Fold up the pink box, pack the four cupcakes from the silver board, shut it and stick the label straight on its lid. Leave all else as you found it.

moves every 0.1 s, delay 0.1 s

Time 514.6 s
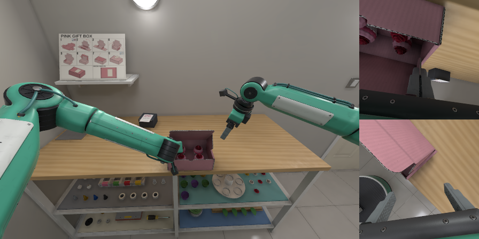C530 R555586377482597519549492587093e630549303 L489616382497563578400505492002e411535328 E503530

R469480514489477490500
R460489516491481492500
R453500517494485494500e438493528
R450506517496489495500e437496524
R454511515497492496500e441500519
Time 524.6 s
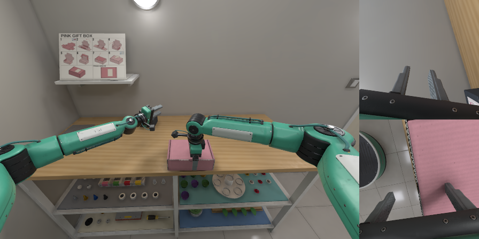C530 R520628370500600506498494600099e601562323 L472585432557498582475595520036e379575316 E503530

L456523534492479490500e513522505
L457528528490480492500e512522503
L459532522489481493500e512521503
L463535517489483494500e512518503
L468535512489486495500e511517502
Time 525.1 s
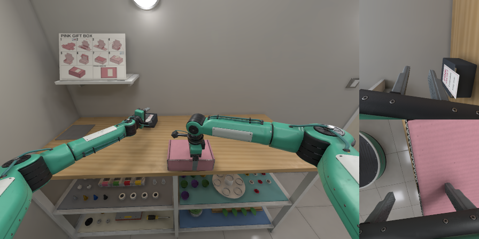C530 R520628370500600506498494600099e601562323 L449600448524507597487599496036e385586317 E503530

L473533507489488496500e510514502
L478529504490490497500e509511502
L482523502492492498500e508509502
L487518500494495498500e506507502
L493512499496497499500e505505501
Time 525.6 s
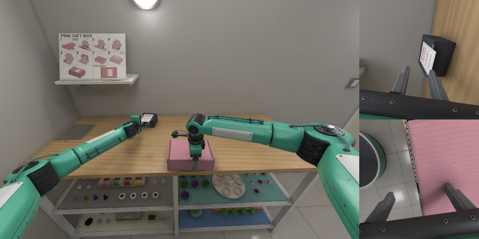C530 R520628370500600506498494600099e601562323 L437615452507522597495597478036e388593317 E503530

L497505499498498500500
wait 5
L501498499
hold
hold
R501491500 L501500498
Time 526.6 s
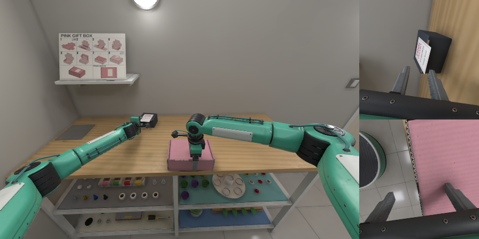C530 R520628370500600506498494600099e601562323 L435618452505526596497597474036e388594317 E503530

R502482502499500500460 L502503498
R504474509499500499460 L503509497
R506471518499500499460 L504513498
R509470529498500500460 L503512505
R513473536498500500477 L502506513
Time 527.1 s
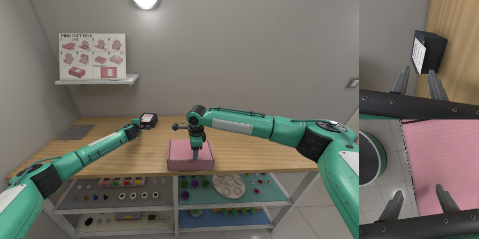C530 R521620373500600504498496600064e599558323 L435621452505526596497597474036e389597317 E503530

R513477538498500500500e480489506 L502504518
R512480536498501500500 L502504519
R510484529 L502503516
R508489521499500500500 L501502512
R505494510 L501500507
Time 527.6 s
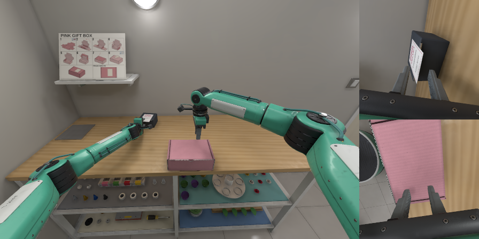C530 R527607393500600500499500600034e591553325 L436625461505526596497597474036e399597322 E503530

L501499503
hold
hold
hold
L500499499500500500464
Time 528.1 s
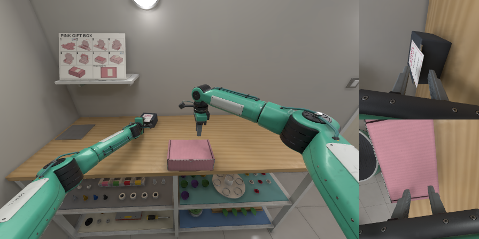C530 R528605396500600499498501600034e589553326 L436626464505526596497597474036e402597323 E503530

hold
hold
hold
hold
hold
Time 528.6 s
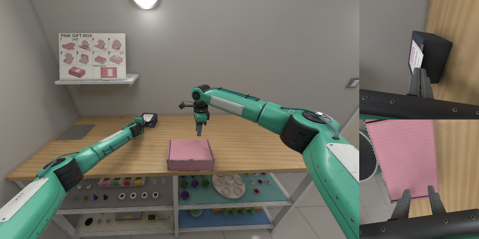C530 R528605396500600499499501600034e589553326 L436625464505526597497597474000e403596323 E503530

L503497499500501500500
L504493499
L504488498
L504484495
R501498498 L503480492
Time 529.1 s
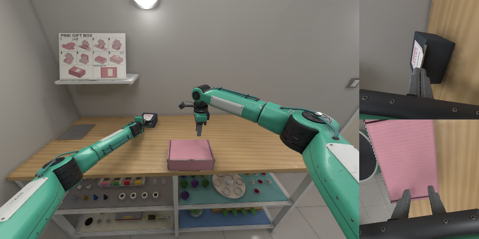C530 R528606396500600499499501600034e589553326 L437623464505525597497597475000e402595323 E503530

L500476490500501501500
L504470488
L508468484500500500500
L517472478500499500500e488488496
L524481472
